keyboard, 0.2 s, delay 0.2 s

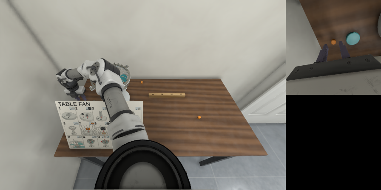R -438 653 478, -1 100 0, 100 1 -1, 36. Base. Head 0 52. Camera 703, 0 78 62, 100 0 0

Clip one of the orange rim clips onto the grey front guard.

> a1 f17
